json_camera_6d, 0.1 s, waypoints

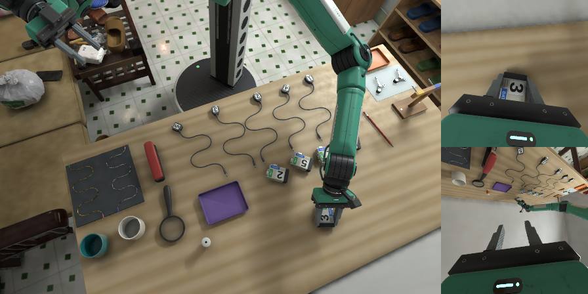R -342 -245 640, 75 59 29, 48 -79 37, 45. L 351 246 824, -1 90 43, -100 0 -2, 49. Camera 869, 1 -38 -92
{"right": {"position": [-0.342, -0.245, 0.640], "rotation": [-0.448, 0.139, 0.883, 0.484, -0.793, 0.370], "gripper": 0.045}, "left": {"position": [0.351, 0.246, 0.824], "rotation": [0.017, 0.431, -0.902, -1.000, 0.001, -0.018], "gripper": 0.049}}

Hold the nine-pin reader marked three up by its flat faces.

{"right": {"position": [-0.318, -0.229, 0.648], "rotation": [-0.526, 0.305, 0.794, 0.400, -0.735, 0.547], "gripper": 0.045}, "left": {"position": [0.350, 0.235, 0.799], "rotation": [0.017, 0.428, -0.904, -1.000, 0.001, -0.018], "gripper": 0.039}}
